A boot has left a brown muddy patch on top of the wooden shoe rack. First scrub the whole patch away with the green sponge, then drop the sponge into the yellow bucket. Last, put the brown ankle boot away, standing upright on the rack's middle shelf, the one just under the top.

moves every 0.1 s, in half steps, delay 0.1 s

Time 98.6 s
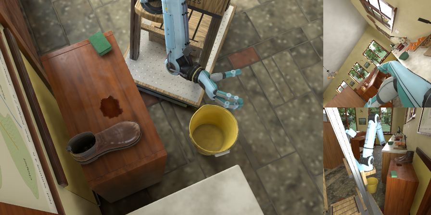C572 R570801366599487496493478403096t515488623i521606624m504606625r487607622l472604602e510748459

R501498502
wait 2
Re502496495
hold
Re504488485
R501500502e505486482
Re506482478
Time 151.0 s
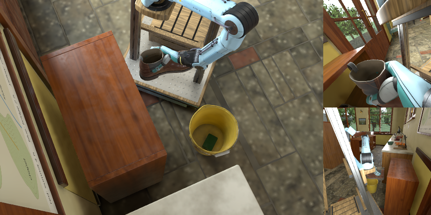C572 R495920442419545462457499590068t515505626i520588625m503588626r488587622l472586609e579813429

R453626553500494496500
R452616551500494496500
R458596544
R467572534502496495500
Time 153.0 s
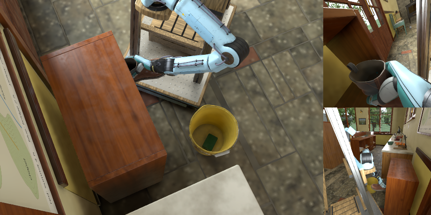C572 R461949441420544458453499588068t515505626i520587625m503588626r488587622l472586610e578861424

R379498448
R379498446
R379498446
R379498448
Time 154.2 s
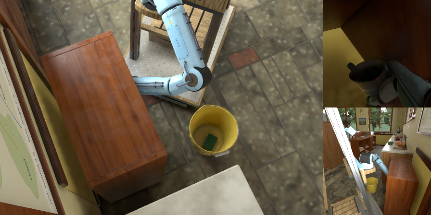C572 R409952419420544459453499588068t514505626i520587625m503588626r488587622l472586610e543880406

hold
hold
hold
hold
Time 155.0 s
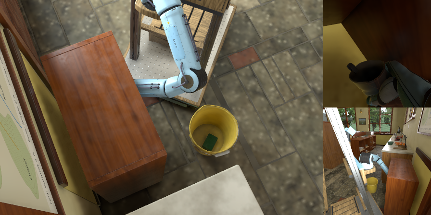C572 R407953418420544459453499588071t514502625i520588625m503588626r488587622l472586610e541881405

Rt500500501i500501500m500501500r500501499l501499501
Ri500501500m500501500r500501500l500501500
Rt500497500i500505500m500505500r500506500l500503499
Rt501491498i500513499m501513499r500513500l501508497
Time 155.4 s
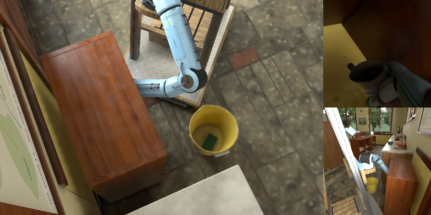C572 R407953418420544459453499588076t514499626i521591625m503590626r488589622l472588610e541881405

Rt502488497i500515498m501516499r500513500l500513495
Rt502488497i500510499r500512500l499517492
Rt502491497i500504499m500505500r500507500l499511495
R500500500t501494497
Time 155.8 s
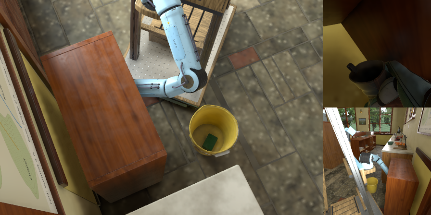C572 R407953418420544459453499588096t515486622i521606624m504606625r487605622l472602604e541881405

hold
Rt500499499
Rt502502501
Rt500505502
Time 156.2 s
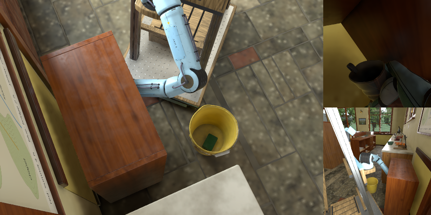C572 R407953418420544459453499588096t516483620i520602625m504606625r487607622l472605602e541881405

Rt499506502
Rt500506502
Rt500505501
Rt501503501
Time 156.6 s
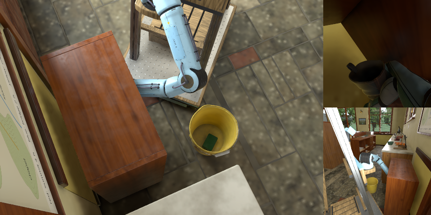C572 R407953418421544458453499588096t516489623i520602625m504606625r487607622l472605602e541881405

Rt502502500
Rt503501500
hold
Rt498497500
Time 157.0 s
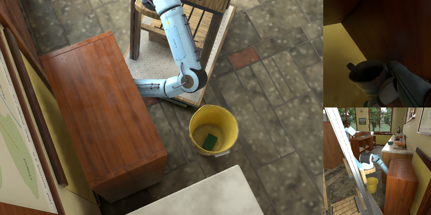C572 R407953418421544458453499588096t519492623i520602625m504606625r487607622l472605602e541881405

Rt496496500
Rt496498500
Rt497498500
hold
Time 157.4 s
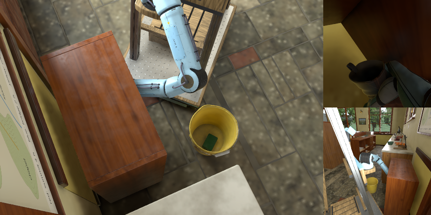C572 R407953418421544459453499588096t514487623i520602625m504606625r487607622l472605602e541881405

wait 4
Rt501501500
hold
Rt501501500
Rt501501500
Rt500500501
hold
hold
hold
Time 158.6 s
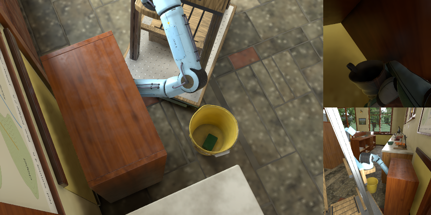C572 R407953418421544458453499588096t515487623i520602625m504606625r487607622l472605602e541881405

hold
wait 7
Rt500502500
hold
R511498506
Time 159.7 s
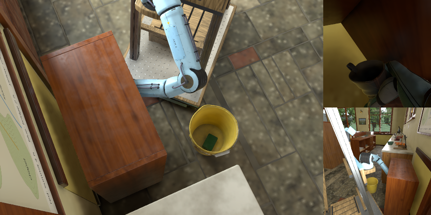C572 R407953418420544459453499588096t515489623i520602625m504606625r487607622l472605602e541881405

R531496515
R555492526t500499500
R576490535
R590488542t500499500
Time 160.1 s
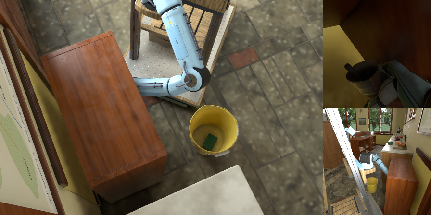C572 R413952421421544458453499588096t515488623i520602625m504606625r487607622l472605602e547880408

R600488546
R611488550
R620488555
R628488560
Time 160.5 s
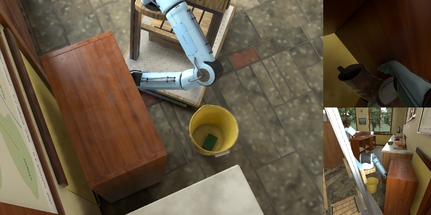C572 R430951428421544458453499588096t515488623i520602625m504606625r487607622l472605602e561875414

R634488562
R639488564
R641488563e575426548
R639488564e569426549
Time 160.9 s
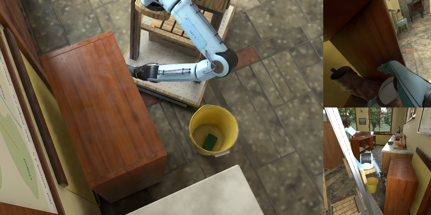C572 R451949437421544458453499588096t515488623i520602625m504606625r487607622l472605602e574864421

R636490563e561426546
R620490557e548436540
R598492545
R568494532
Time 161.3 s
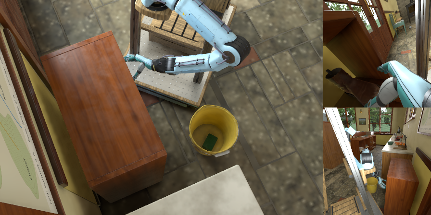C572 R471948446421544458453499588096t515488623i520602625m504606625r487607622l472605602e583854428

hold
hold
hold
hold
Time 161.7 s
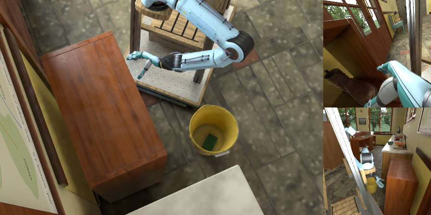C572 R476948448421544458453499588096t515488623i520602625m504606625r487607622l472605602e584852429

hold
hold
hold
hold
R498500501
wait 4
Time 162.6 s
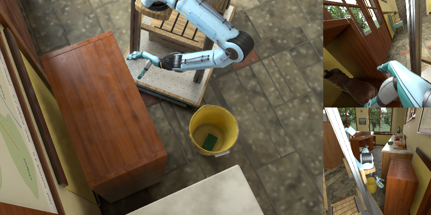C572 R475948448420544458453499588096t515488623i520602625m504606625r487607622l472605602e584852429

hold
hold
hold
hold
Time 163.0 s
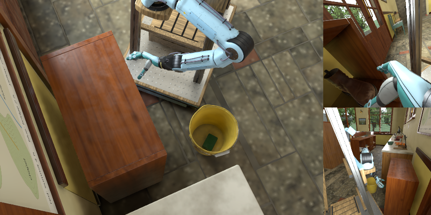C572 R475948448420544458453499588096t515488623i520602625m504606625r487607622l472605602e584852429

hold
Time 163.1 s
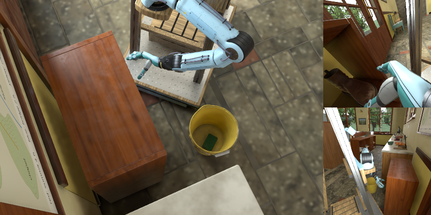C572 R475948448420544458453499588096t515488623i520602625m504606625r487607622l472605602e584852429

hold
hold
hold
hold
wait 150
done
